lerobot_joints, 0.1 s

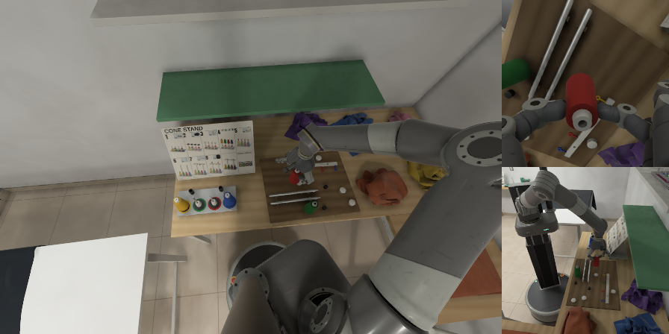R joints -18 57 47 110 -76 52 -2, 343 419 156, 0 -1 -100, -4 100 -1, 33, tips 0 -34 158, 30 102 174, 0 22 160, -30 99 175. Torso joints 928. Base. Head 59 64. Camera -28 210 976, 23 37 -90, 86 -52 0
{"j1.pos": -18.2, "j2.pos": 57.0, "j3.pos": 47.4, "j4.pos": 109.9, "j5.pos": -76.4, "j6.pos": 51.7, "j7.pos": -2.4, "grip.pos": 22, "thumb_x.pos": 0.0, "thumb_y.pos": -33.9, "thumb_z.pos": 158.2, "index_x.pos": 30.3, "index_y.pos": 102.3, "index_z.pos": 173.8, "middle_x.pos": 0.0, "middle_y.pos": 22.4, "middle_z.pos": 160.2, "ring_x.pos": -30.3, "ring_y.pos": 98.8, "ring_z.pos": 175.1, "t1.pos": 928.5, "forward.pos": 0.0, "left.pos": 0.0, "turn_left.pos": 0.0, "pan.pos": 58.9, "tilt.pos": 64.1}

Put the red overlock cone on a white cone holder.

{"j1.pos": -23.2, "j2.pos": 55.3, "j3.pos": 49.7, "j4.pos": 112.0, "j5.pos": -76.1, "j6.pos": 52.8, "j7.pos": 3.5, "grip.pos": 12, "thumb_x.pos": 0.0, "thumb_y.pos": -28.1, "thumb_z.pos": 156.1, "index_x.pos": 30.3, "index_y.pos": 108.2, "index_z.pos": 169.6, "middle_x.pos": 0.0, "middle_y.pos": 13.9, "middle_z.pos": 157.3, "ring_x.pos": -30.3, "ring_y.pos": 98.5, "ring_z.pos": 175.3, "t1.pos": 929.2, "forward.pos": 0.0, "left.pos": 0.0, "turn_left.pos": 0.0, "pan.pos": 58.7, "tilt.pos": 64.1}
